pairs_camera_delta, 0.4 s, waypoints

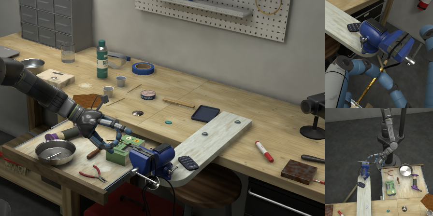R -141 109 1680, 83 55 12, -40 73 -55, 1, tips 0 -9 133, 89 0 145, 1 9 133, -89 0 145. Camera 1049, 4 -90 -44

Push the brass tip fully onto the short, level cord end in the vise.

position x=+5 y=+5 z=-1 rotation rx=+0.4 ry=+0.2 rz=+0.7 grip=-1 thumb thumb_x=+0 thumb_y=+5 thumb_z=-4 index index_x=+0 index_y=+0 index_z=+0 middle middle_x=-1 middle_y=-11 middle_z=-8 ring ring_x=-1 ring_y=+0 ring_z=-1
